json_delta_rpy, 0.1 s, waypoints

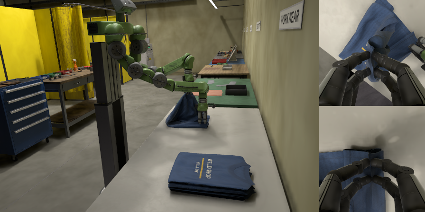R 594 19 843, 0 0 -100, -3 -100 0, 0, tips 19 -9 143, 18 5 142, -18 7 143, -18 -8 143. L 469 173 1023, 0 0 -100, 68 -73 0, 0, tips 17 7 148, 18 -10 148, -18 -7 148, -18 10 148. Base. Camera 764 -1614 1448, -27 92 -28, 96 27 -5

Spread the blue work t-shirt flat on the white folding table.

{"right": {"position": {"x": -1.0, "y": -0.3, "z": 37.1}, "thumb": {"thumb_x": 0.0, "thumb_y": 17.0, "thumb_z": -9.2}, "index": {"index_x": 0.0, "index_y": -22.8, "index_z": -13.2}, "middle": {"middle_x": 0.0, "middle_y": -25.1, "middle_z": -14.6}, "ring": {"ring_x": 0.0, "ring_y": 26.0, "ring_z": -14.6}}, "left": {"position": {"x": -1.2, "y": 0.2, "z": 36.9}, "rotation": {"roll": 0.0, "pitch": 0.1, "yaw": 0.1}, "thumb": {"thumb_x": 1.1, "thumb_y": -28.6, "thumb_z": -17.9}, "index": {"index_x": 0.0, "index_y": 40.9, "index_z": -26.9}, "middle": {"middle_x": 0.0, "middle_y": 38.4, "middle_z": -26.5}, "ring": {"ring_x": 0.0, "ring_y": -38.6, "ring_z": -25.6}}, "base": {"forward": 0.0, "left": 0.5, "turn_left": 0.0}}
